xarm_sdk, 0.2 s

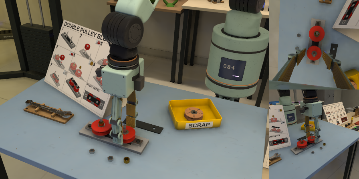R 898 -250 56, 0 0 -100, -100 1 0, 84. Camera 1529 75 635, -78 -36 -52, -42 91 0
arm.set_servo_cartesian([898.4, -250.4, 55.8, -179.9, -0.1, -90.6])
arm.set_gripper_position(404)

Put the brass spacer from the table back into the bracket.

arm.set_servo_cartesian([898.3, -249.3, 90.5, -180.0, 0.0, -90.6])
